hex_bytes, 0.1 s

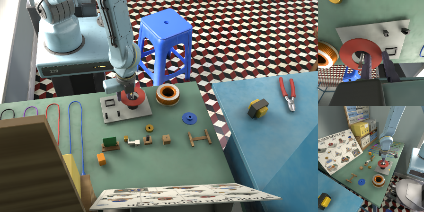R -74 801 687, 0 100 -1, -93 0 -37, 23. Base. Camera 875, 4 78 63, 100 -5 0

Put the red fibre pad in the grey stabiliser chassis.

7FF801823800800800FFF800800800
